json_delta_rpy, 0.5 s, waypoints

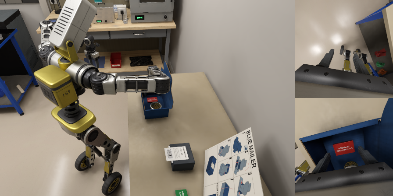R 426 -270 58, 0 0 -100, 70 -71 0, 86. L 346 226 151, 0 0 -100, 1 -100 0, 60. Base. Camera -388 -842 945, 59 44 -68, 60 -80 0

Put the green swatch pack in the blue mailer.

{"right": {"position": {"x": -21.7, "y": 20.0, "z": 69.5}, "rotation": {"roll": 0.1, "pitch": 0.2, "yaw": -13.6}, "grip": 0.49}, "left": {"position": {"x": -7.7, "y": 21.8, "z": -0.1}, "rotation": {"roll": 0.1, "pitch": 0.1, "yaw": -0.3}}}
